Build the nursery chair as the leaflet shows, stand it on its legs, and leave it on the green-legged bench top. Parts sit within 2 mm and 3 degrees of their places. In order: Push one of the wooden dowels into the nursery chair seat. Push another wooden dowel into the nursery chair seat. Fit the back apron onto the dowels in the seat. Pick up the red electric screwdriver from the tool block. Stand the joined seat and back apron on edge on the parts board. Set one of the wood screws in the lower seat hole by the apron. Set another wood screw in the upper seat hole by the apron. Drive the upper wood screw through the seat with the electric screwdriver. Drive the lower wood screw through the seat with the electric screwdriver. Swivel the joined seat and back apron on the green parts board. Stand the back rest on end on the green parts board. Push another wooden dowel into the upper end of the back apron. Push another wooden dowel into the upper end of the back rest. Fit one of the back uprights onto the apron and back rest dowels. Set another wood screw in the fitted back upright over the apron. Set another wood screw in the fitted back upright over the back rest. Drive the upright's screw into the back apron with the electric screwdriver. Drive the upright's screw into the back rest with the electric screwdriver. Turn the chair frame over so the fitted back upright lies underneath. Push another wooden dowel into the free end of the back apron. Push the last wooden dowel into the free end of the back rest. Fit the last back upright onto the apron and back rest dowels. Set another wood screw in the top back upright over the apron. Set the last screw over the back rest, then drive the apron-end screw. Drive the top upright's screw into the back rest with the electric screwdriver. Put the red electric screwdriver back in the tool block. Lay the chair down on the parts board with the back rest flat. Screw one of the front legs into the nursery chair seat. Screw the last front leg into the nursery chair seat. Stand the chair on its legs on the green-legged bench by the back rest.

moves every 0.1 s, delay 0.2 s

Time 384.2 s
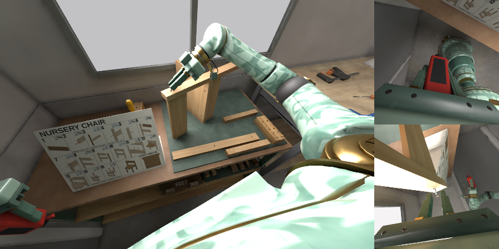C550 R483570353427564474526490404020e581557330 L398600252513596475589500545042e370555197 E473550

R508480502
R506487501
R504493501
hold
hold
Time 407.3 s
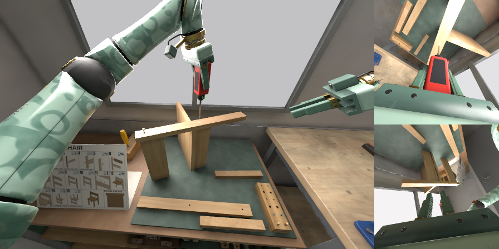C536 R574548328429564529454489412020e626548250 L512538363527596513456501590042e446521319 E516537

L454492486500512500500e457503500
L449494485500513500500e454505498
L449494484500514500500
L451493484500514501500
L451494483499514501500
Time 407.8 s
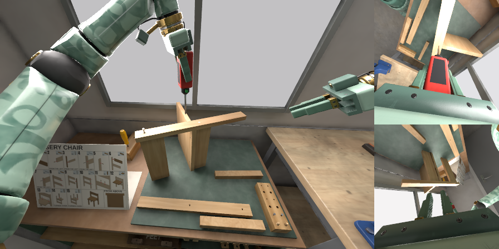C536 R574548328429564529454489412020e627548250 L496531357528595509471500596042e431518318 E516537

L450494484499514501500
L450494485500514500500
L452495485500513500500
L462502487499511500500
L479514492
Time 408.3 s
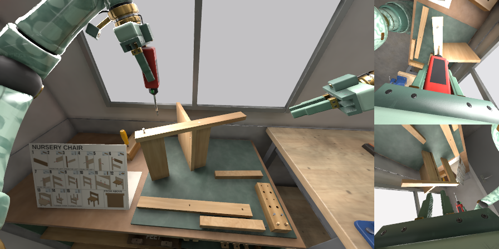C536 R574548328429564529454489412020e626548250 L470528349529596502496499600042e409518311 E516537

L492518497500502501500
L498512499500501501500
L499504499
hold
hold
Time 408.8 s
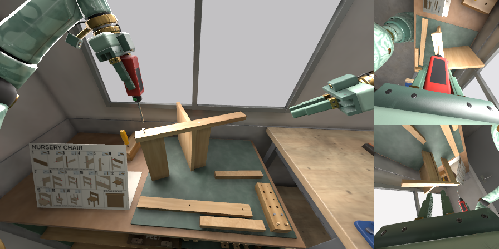C536 R574548328429564529454489412020e626548250 L459533346529596499506499600042e399521307 E516537

hold
L499504496
L497508492
L497508492
L498505494
